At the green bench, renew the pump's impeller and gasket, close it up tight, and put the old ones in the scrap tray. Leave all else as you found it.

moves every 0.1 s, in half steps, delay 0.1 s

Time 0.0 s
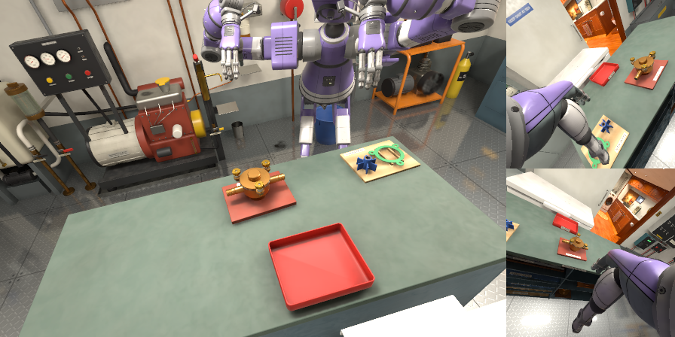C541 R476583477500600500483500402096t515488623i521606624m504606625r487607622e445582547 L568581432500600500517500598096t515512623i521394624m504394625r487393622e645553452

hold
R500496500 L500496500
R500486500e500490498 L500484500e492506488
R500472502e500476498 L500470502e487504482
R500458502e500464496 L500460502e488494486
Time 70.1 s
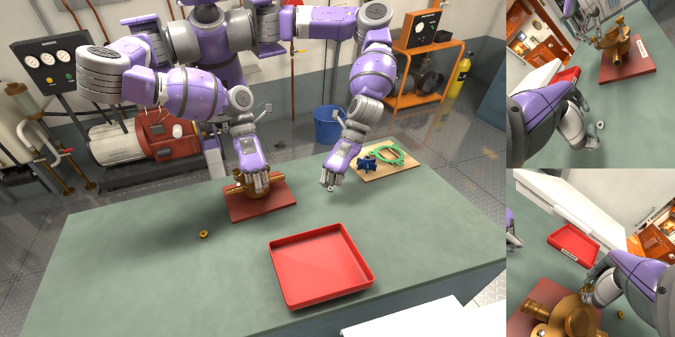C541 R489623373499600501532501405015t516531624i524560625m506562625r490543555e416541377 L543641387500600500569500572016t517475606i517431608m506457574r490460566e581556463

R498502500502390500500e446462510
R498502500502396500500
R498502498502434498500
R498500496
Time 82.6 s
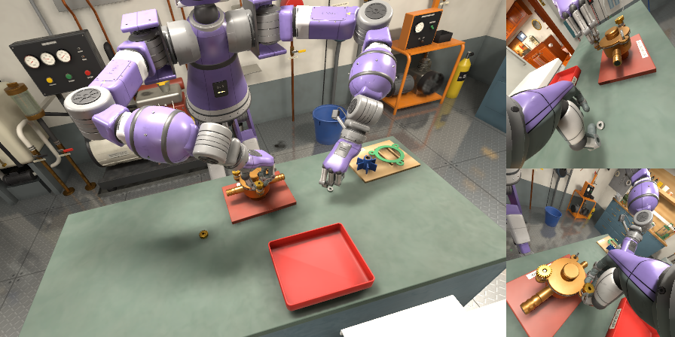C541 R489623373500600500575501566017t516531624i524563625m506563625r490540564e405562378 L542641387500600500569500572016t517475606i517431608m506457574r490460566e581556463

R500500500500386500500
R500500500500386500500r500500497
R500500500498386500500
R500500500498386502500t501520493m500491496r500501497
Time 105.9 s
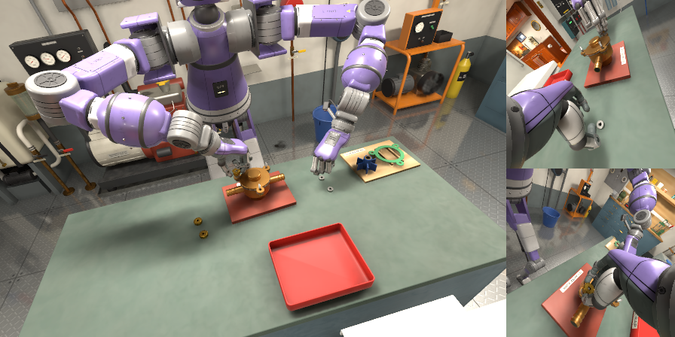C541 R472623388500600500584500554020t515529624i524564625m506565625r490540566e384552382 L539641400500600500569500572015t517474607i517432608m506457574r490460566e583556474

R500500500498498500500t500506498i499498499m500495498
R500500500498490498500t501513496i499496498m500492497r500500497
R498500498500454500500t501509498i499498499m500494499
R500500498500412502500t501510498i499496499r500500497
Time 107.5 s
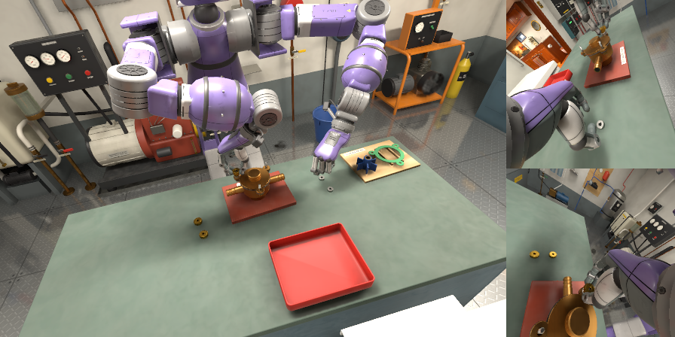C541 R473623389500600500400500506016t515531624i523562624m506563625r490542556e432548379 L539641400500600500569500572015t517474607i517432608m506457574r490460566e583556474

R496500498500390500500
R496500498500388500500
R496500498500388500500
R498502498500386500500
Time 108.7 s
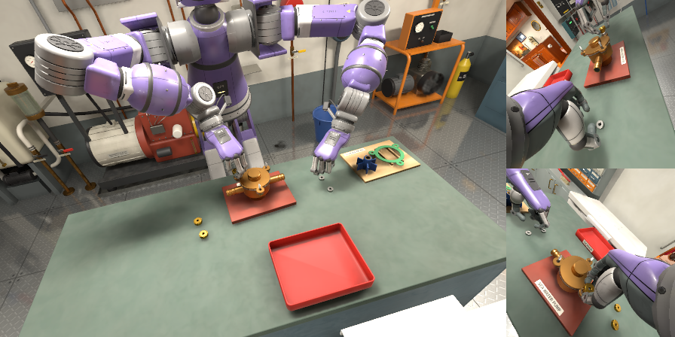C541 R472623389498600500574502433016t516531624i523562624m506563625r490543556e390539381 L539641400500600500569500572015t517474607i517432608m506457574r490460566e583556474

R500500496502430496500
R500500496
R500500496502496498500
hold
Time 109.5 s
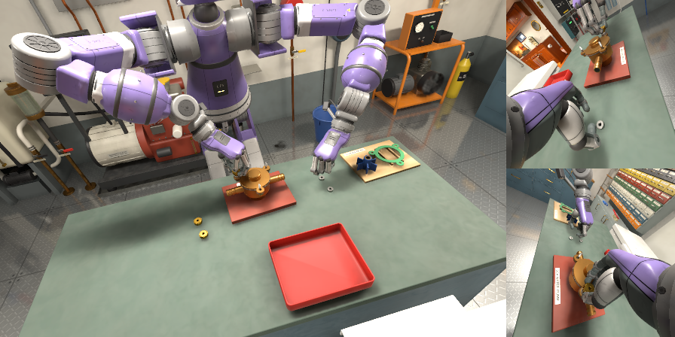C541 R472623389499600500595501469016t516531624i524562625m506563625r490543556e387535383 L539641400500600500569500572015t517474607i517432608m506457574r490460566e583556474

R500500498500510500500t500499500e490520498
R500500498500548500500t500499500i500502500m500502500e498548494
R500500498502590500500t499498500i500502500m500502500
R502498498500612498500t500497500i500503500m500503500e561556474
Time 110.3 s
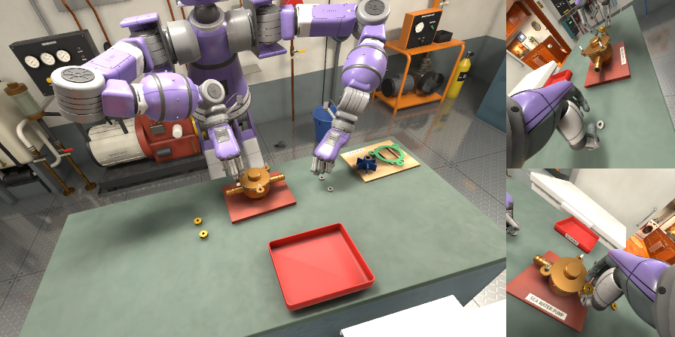C541 R472623388501600500519500402026t516526624i524567625m506568625r490543556e402550378 L539641400500600500569500572015t517474607i517432608m506457574r490460566e583556474

R500502500502612502500t499499500i500501500r500499505e614470504
R500500500500612502500r500499505e598462511
R500500500498614502500r500499503e578470513
R500500500500616502500r500499503e558486512
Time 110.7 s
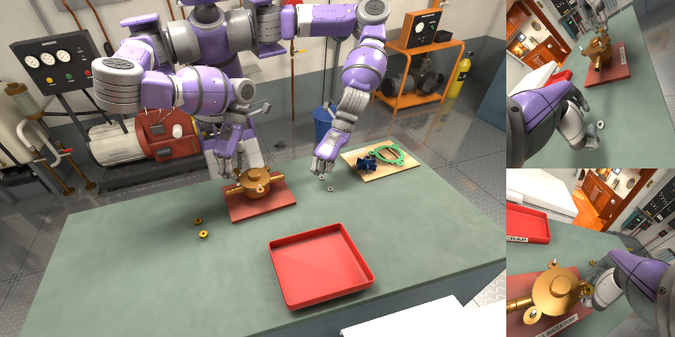C541 R472623388501600500441501419028t515525624i524568625m506569625r490541561e424548378 L539641400500600500569500572015t517474607i517432608m506457574r490460566e583556474

R500498500500614500500i500501500r500499503e536490509
R500500500500612500500
R500500500500614500500r500500502
R500502500502612500500e484524495
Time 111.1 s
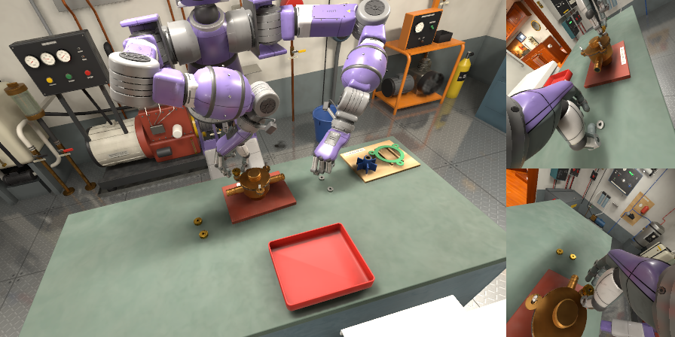C541 R472623389500600500400500490028t515525624i524568625m506569625r490540565e432546379 L539641400500600500569500572015t517474607i517432608m506457574r490460566e583556474

R500500500500612500500
R500500500500610500500r500500501
R500500500500612500500
R500500500500612500500
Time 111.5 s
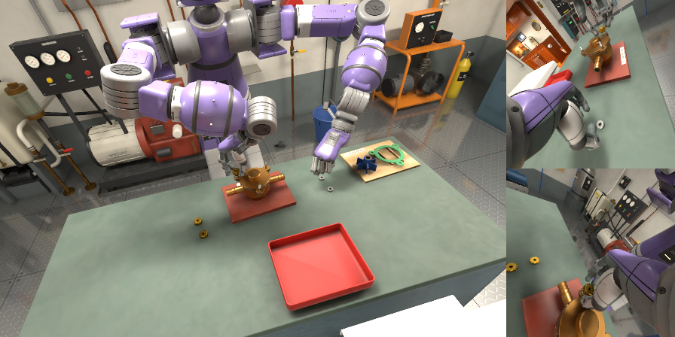C541 R472623389500600500426500567028t515525624i524569625m506569625r490540566e427551378 L539641400500600500569500572015t517474607i517432608m506457574r490460566e583556474

R500500500500610500500
R498500500500610498500
R498500500500612498500
R498500500500612500500
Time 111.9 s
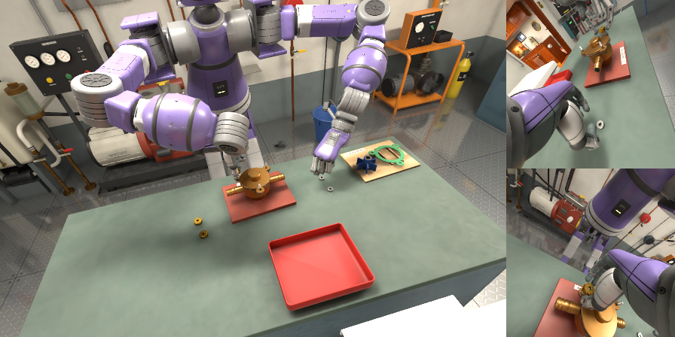C541 R472623388500600499499501600028t515525624i524569625m506569625r490540566e411554377 L539641400500600500569500572015t517474607i517432608m506457574r490460566e583556474

R500500500500612500500
R500500500498614500500
R498500502500606498500
R500500504500566496500
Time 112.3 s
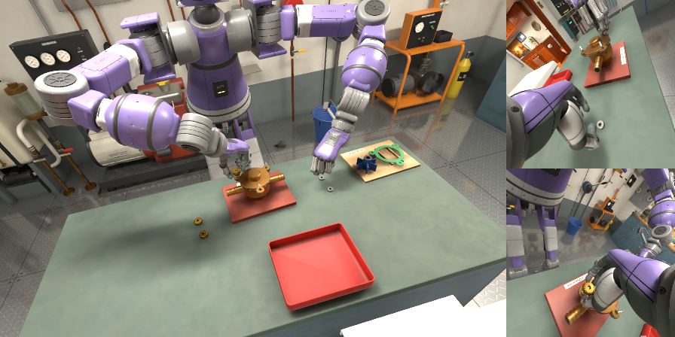C541 R472623388499600500579501561028t515525624i524569625m506569625r490540566e387551381 L539641400500600500569500572015t517474607i517432608m506457574r490460566e583556474

R500500504500522498500
hold
R500500500
Rt500503500i500499500m500497500
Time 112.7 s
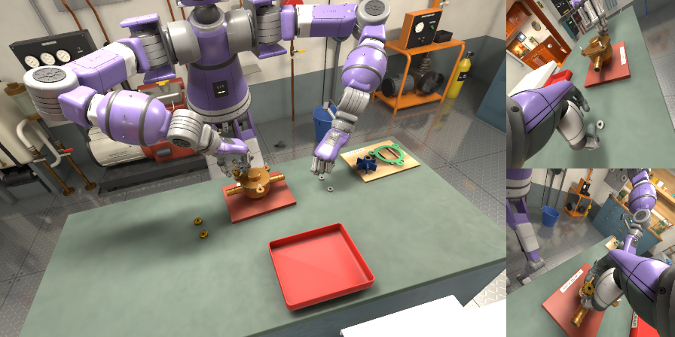C541 R472623388500600500585500553028t515525624i524569625m506569625r490540566e385550382 L539641400500600500569500572015t517474607i517432608m506457574r490460566e583556474

Rt500505500i500497500m500495500
hold
Rt500504500i500497500m500495500
R500500500500498500500t500499500i500497501m500495500
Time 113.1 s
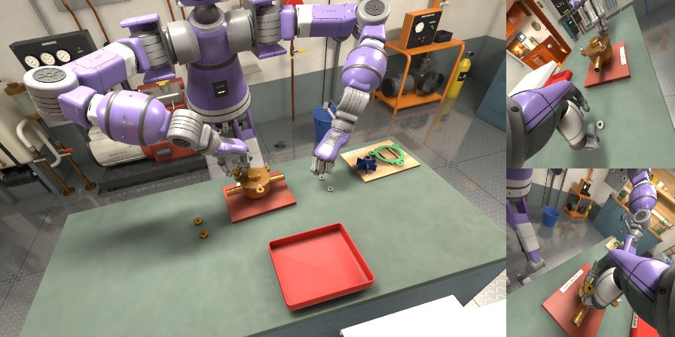C541 R472623388500600500585500553021t515529625i524566625m506564625r490540566e385550382 L539641400500600500569500572015t517474607i517432608m506457574r490460566e583556474

Ri500497501m501500500
R500502500500498500500i500496500m500500499
Ri500494500
R498500500500490500500t500504499i500497499m500497499
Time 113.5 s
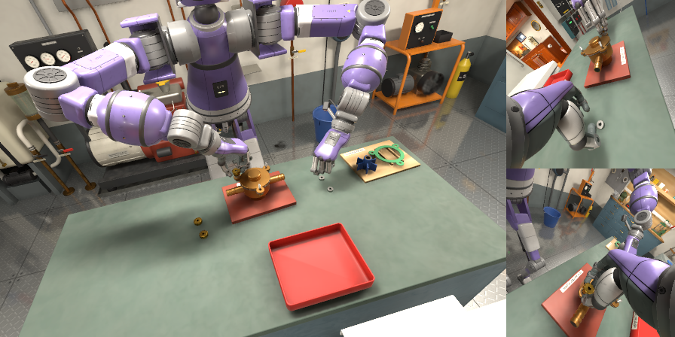C541 R472623389500600500584500554020t515527624i524562626m506564625r490540566e385550382 L539641400500600500569500572015t517474607i517432608m506457574r490460566e583556474

R498500498500454500500t501512497i499494498m500494498r500500498
R498500498500412502500t501518495i498491496m500491497r500500497
R500500500500392500500t501519494i498488496m499489496
R500500500500388500500i498487496r500500497e599508481
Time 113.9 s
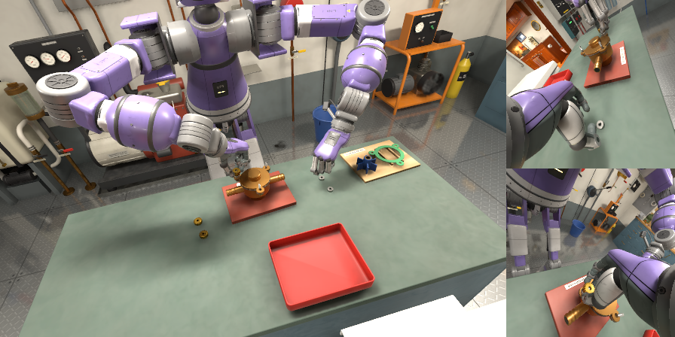C541 R472623388499600500554501584017t516531624i524562626m506563625r490540564e391553380 L539641400500600500569500572015t517474607i517432608m506457574r490460566e583556474

R500500500500386500500t501519494i498488496r500500497
R500500500500386500500
R500500498500386500500t501516495i498491497m500491497r500501497
R500500498498386500500t501518494i498490496m500491496
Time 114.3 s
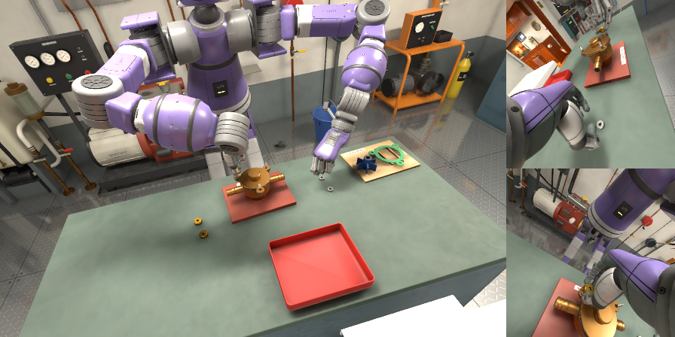C541 R472623389501600500475500597016t515530624i524561625m505562625r490540561e411555377 L539641400500600500569500572015t517474607i517432608m506457574r490460566e583556474

R500500500498386500500t501519493i498489496m500490495r500501497
R498500500498388502500e564480510
R498500498498386502500t501516495i499491497m500492497r500501498
R500500498500386500500t501515496i499493498m500493498r500501498
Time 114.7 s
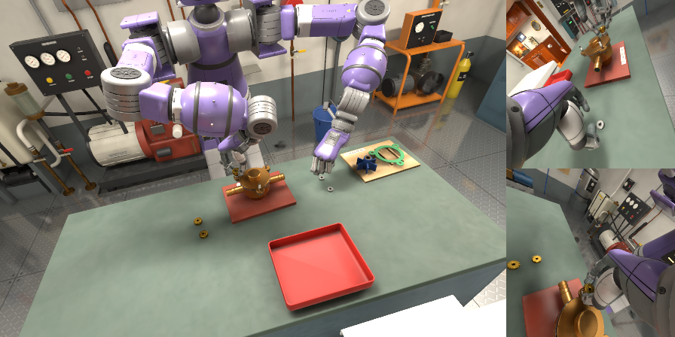C541 R472623389501600500411501546016t515530624i524561625m506561625r490542558e427553378 L539641400500600500569500572015t517474607i517432608m506457574r490460566e583556474

R500500500500390500500t501517495i499492498m500492497
R500500500500390500500t501519494i498492497m500491496r500501499
R498500500500386500500t502521493i498491497m500490496e500464502
R498500498500390500500m500491496
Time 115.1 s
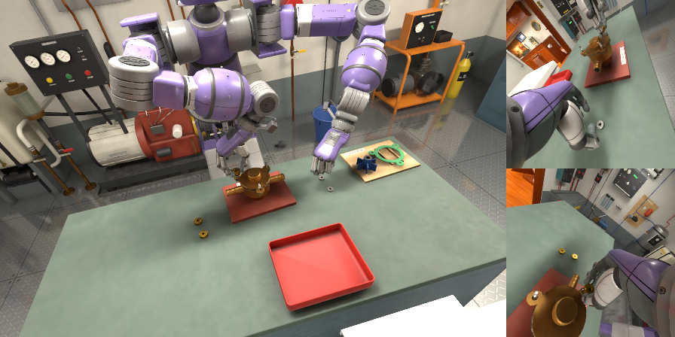C541 R473623389501600500410501456016t515529624i524560625m506561625r490543556e432546379 L539641400500600500569500572015t517474607i517432608m506457574r490460566e583556474

R498500498500388500500
R498500498500388500500
R498500500500388500500e450458498
R498500498500390500500
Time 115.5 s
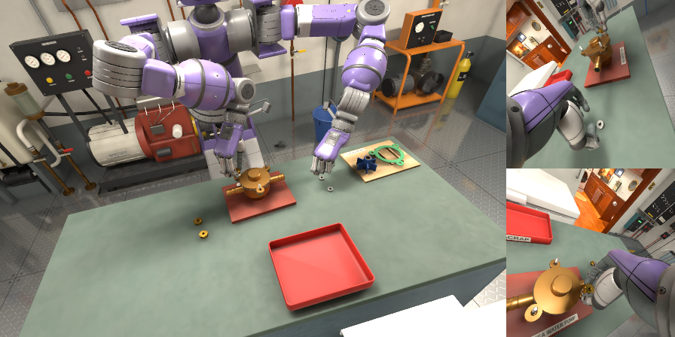C541 R473623389500600500471501404016t516529624i524560625m506561625r490543556e425538379 L539641400500600500569500572015t517474607i517432608m506457574r490460566e583556474

R498500498500388500500
R498500498500388500500
R498500500502388500500t499521493e374498506
R498502500502388500500e354536513
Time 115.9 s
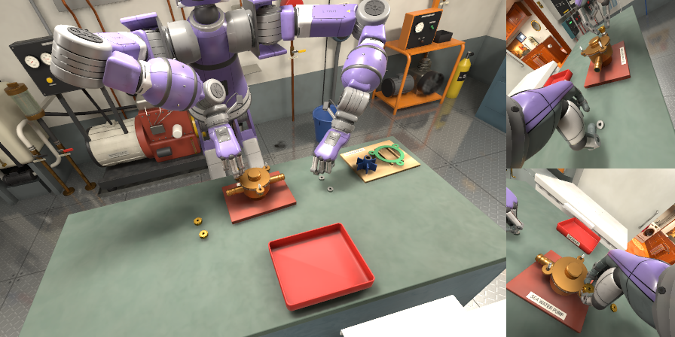C541 R473623389499600501551501414016t516530624i524561625m506561625r490543556e404533379 L539641400500600500569500572015t517474607i517432608m506457574r490460566e583556474

R498502498502390498500e371534520
R498502498502396498500
R498500496500434498500
R500500496502476498500
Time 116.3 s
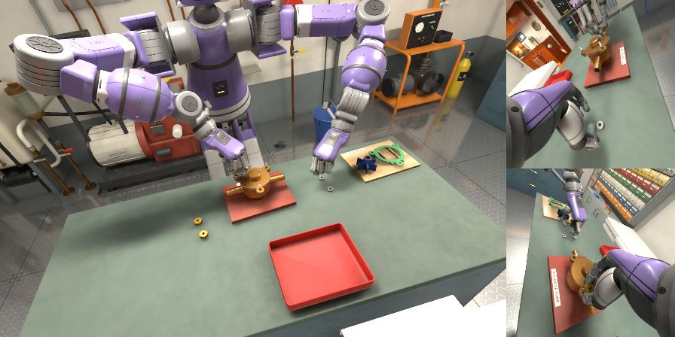C541 R472623389499600500593501464016t515530624i524562626m506562625r490543556e388535383 L539641400500600500569500572015t517474607i517432608m506457574r490460566e583556474

R500500496502496498500
hold
hold
Rt500516495i499492497m500492496
Rt500506499i499497499m500497499e496510500
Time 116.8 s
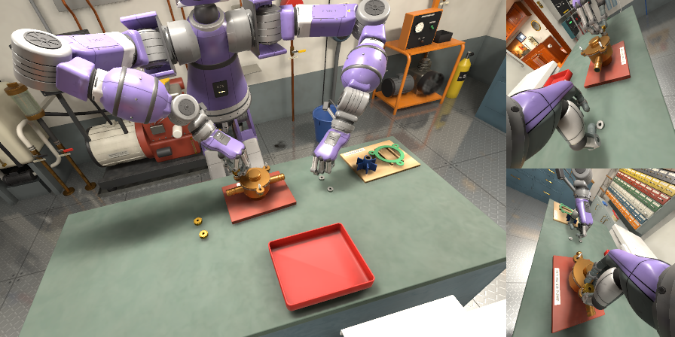C541 R472623389500600500595500469016t515530624i524562625m506562625r490543556e388533383 L539641400500600500569500572015t517474607i517432608m506457574r490460566e583556474

Rt500499500i500501500m500501500e492516500
R500500498500508500500t500499500i500501500
R498500498502546502500t500499500i500502500m500502500
R500500498502588500500t500498500i500502500m500502500
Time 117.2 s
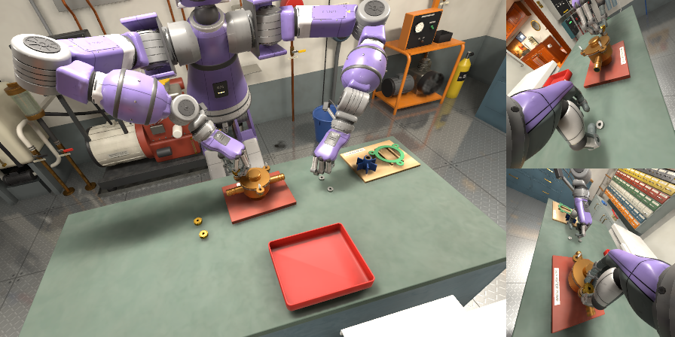C541 R472623388499600500593501463020t516528624i524563626m506563625r490543556e386538383 L539641400500600500569500572015t517474607i517432608m506457574r490460566e583557474

R500500500500610500500t500496500i500504500m500504500
R502500500498616500500t500497500i500504500e595548471
R502500500498614500500t500499500i500504500m500503500r500499501e615528476
R502500500498614500500r500498505
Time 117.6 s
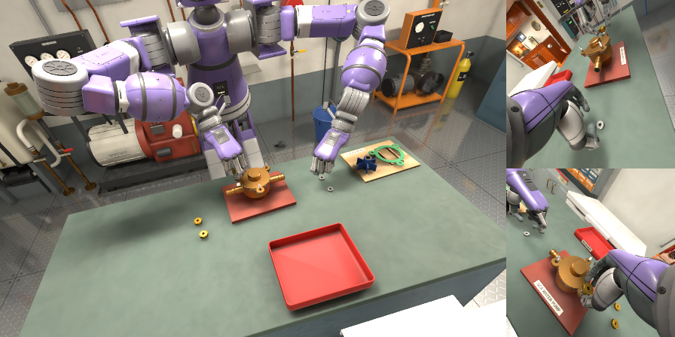C541 R472623388500600501549501413027t516525624i524567626m506567625r490543556e396547379 L539641400500600500569500572015t517474607i517432608m506457574r490460566e583556474

R500502502500614502500m500501500r500499505e618506494
R500502502500614502500t499500500i499500500m500501500r500499505e620468506
R502500500498616502500r500499505e604458512
R502498500498614502500r500499505e576484513
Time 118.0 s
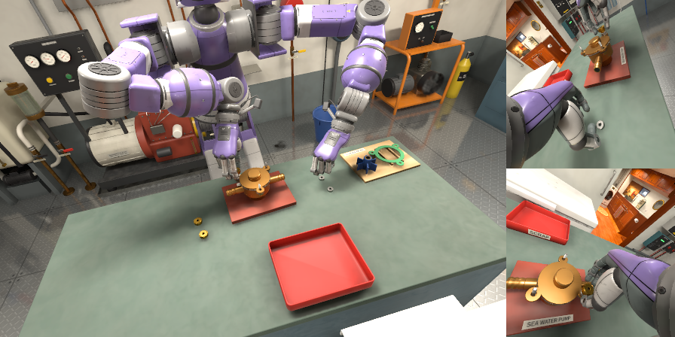C541 R472623388501600501460501409029t515525624i524569626m506569625r490541561e425546378 L539641400500600500569500572015t517474607i517432608m506457574r490460566e583556474

R500500500500614502500e552496510
R500500500500612500500
R500498500500614500500e512520502
R500500500502612500500
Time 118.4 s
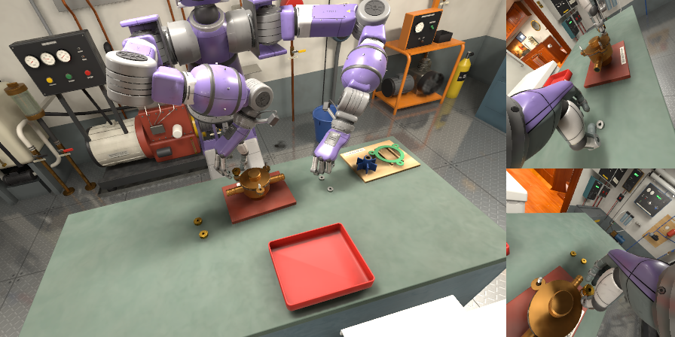C541 R472623388501600500405501469029t515525624i523569626m506569625r490541566e432548379 L539641400500600500569500572015t517474607i517432608m506457574r490460566e583556474

R500502500500614500500
R500502500500614500500
R500500500500610500500
R498500500500612500500e448510492
